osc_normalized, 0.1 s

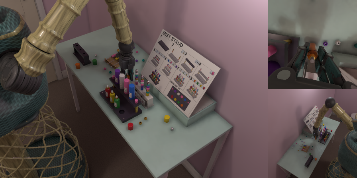R 624 -127 853, 0 0 -100, 99 -11 0, 27. Base. Camera 25 -1104 1901, 39 59 -71, 83 -55 0

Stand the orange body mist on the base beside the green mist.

[-0.001, 0.001, 0.054, 0.000, 0.000, 0.028, 1.00, 0.000, 0.000, 0.000]
